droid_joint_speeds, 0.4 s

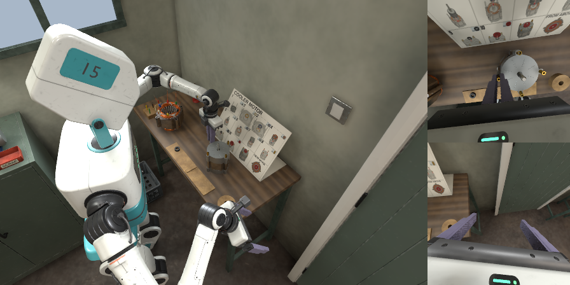R joints 33 57 -19 131 -128 95 41, 490 -297 1021, 61 3 -79, 4 -100 0, 128. L joints 88 49 -91 98 -92 87 69, 484 249 930, 1 0 -100, 34 -94 0, 9. Torso joints 384. Camera 243 -632 1891, 19 65 -73, 96 -28 0

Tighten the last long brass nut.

[0.02, 0.00, 0.00, 0.00, 0.01, 0.01, 0.00, 0.00, 0.06, -0.02, -0.06, -0.03, 0.04, -0.01, -2.10, 1.00, -0.004]
